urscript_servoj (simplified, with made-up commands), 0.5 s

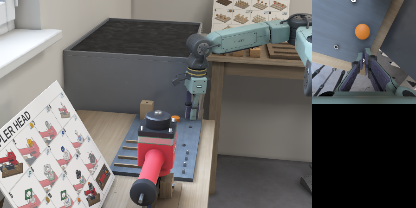R joints 106 100 -94 118 -86 81 6, 526 -326 17, 3 -5 -100, 11 -99 6, 4. Torso joints 601. Base. Camera 842 1219 628, -11 -93 -34, -99 11 3
servoj([1.8474, 1.7479, -1.6374, 2.0660, -1.5027, 1.4136, 0.1018])
rq_move(247)
set_torso([0.601])
set_base([0.000, 0.000, 0.0000])

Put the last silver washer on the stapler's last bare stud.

servoj([1.8635, 1.7586, -1.6476, 2.0772, -1.5045, 1.4116, 0.2912])
rq_move(243)
set_base([0.000, 0.000, 0.0001])
